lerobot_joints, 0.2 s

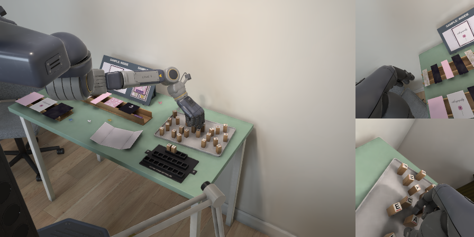R joints -18 61 85 60 -98 -66 74, 516 -437 35, 0 0 -100, -27 -96 0, 15, tips 15 26 125, 15 68 125, 7 44 74, -10 40 66, -22 39 60. L joints 70 72 -52 111 66 -98 24, 455 330 321, 0 0 -100, -100 0 0, 96, tips 15 12 123, 21 -106 124, 4 -106 125, -13 -107 122, -28 -104 102. Torso joints 499. Base. Camera -504 -684 801, 78 25 -57, 30 -95 0
{"right_j1.pos": -18.1, "right_j2.pos": 61.1, "right_j3.pos": 84.6, "right_j4.pos": 59.7, "right_j5.pos": -97.9, "right_j6.pos": -65.7, "right_j7.pos": 73.9, "right_grip.pos": 16, "right_thumb_x.pos": 15.2, "right_thumb_y.pos": 25.8, "right_thumb_z.pos": 124.5, "right_index_x.pos": 15.5, "right_index_y.pos": 67.7, "right_index_z.pos": 125.1, "right_middle_x.pos": 6.6, "right_middle_y.pos": 43.7, "right_middle_z.pos": 74.4, "right_ring_x.pos": -9.8, "right_ring_y.pos": 40.0, "right_ring_z.pos": 66.0, "right_little_x.pos": -21.6, "right_little_y.pos": 38.8, "right_little_z.pos": 59.6, "left_j1.pos": 70.4, "left_j2.pos": 72.3, "left_j3.pos": -51.7, "left_j4.pos": 111.0, "left_j5.pos": 65.5, "left_j6.pos": -98.3, "left_j7.pos": 24.0, "left_grip.pos": 100, "left_thumb_x.pos": 15.1, "left_thumb_y.pos": 12.0, "left_thumb_z.pos": 123.1, "left_index_x.pos": 21.1, "left_index_y.pos": -105.7, "left_index_z.pos": 124.2, "left_middle_x.pos": 4.0, "left_middle_y.pos": -106.2, "left_middle_z.pos": 125.3, "left_ring_x.pos": -12.5, "left_ring_y.pos": -106.9, "left_ring_z.pos": 121.5, "left_little_x.pos": -28.1, "left_little_y.pos": -104.4, "left_little_z.pos": 102.2, "t1.pos": 498.9, "forward.pos": 0.0, "left.pos": 0.0, "turn_left.pos": 0.0}

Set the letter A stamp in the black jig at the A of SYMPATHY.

{"right_j1.pos": -18.0, "right_j2.pos": 60.7, "right_j3.pos": 84.5, "right_j4.pos": 59.4, "right_j5.pos": -97.8, "right_j6.pos": -65.5, "right_j7.pos": 74.2, "right_grip.pos": 15, "right_thumb_x.pos": 15.2, "right_thumb_y.pos": 25.6, "right_thumb_z.pos": 124.5, "right_index_x.pos": 15.4, "right_index_y.pos": 67.5, "right_index_z.pos": 125.0, "right_middle_x.pos": 6.5, "right_middle_y.pos": 43.9, "right_middle_z.pos": 74.5, "right_ring_x.pos": -9.9, "right_ring_y.pos": 40.0, "right_ring_z.pos": 66.2, "right_little_x.pos": -21.2, "right_little_y.pos": 38.6, "right_little_z.pos": 58.8, "left_j1.pos": 70.5, "left_j2.pos": 72.3, "left_j3.pos": -51.7, "left_j4.pos": 111.0, "left_j5.pos": 65.5, "left_j6.pos": -98.3, "left_j7.pos": 24.0, "left_grip.pos": 100, "left_thumb_x.pos": 15.1, "left_thumb_y.pos": 12.0, "left_thumb_z.pos": 123.1, "left_index_x.pos": 21.1, "left_index_y.pos": -105.7, "left_index_z.pos": 124.2, "left_middle_x.pos": 4.0, "left_middle_y.pos": -106.2, "left_middle_z.pos": 125.3, "left_ring_x.pos": -12.5, "left_ring_y.pos": -106.9, "left_ring_z.pos": 121.5, "left_little_x.pos": -28.1, "left_little_y.pos": -104.4, "left_little_z.pos": 102.2, "t1.pos": 498.9, "forward.pos": 0.0, "left.pos": 0.0, "turn_left.pos": 0.0}
